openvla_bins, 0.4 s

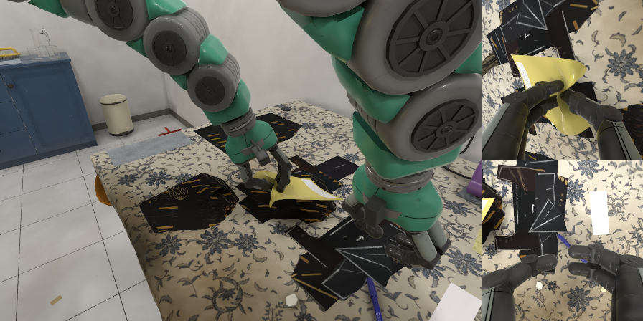R 205 115 375, 29 70 66, 61 40 -69, 12, tips 0 -15 129, 12 14 130, -12 14 130. L 67 50 536, 45 73 51, -87 50 4, 0, tips 0 5 143, 12 -6 146, -12 -9 145. Camera 1180, -1 -86 -52

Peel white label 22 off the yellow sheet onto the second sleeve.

126 121 150 123 127 134 24 128 128 128 128 128 128 128 128 128 124 146 138 129 123 133 0 128 128 128 128 128 128 128 128 128
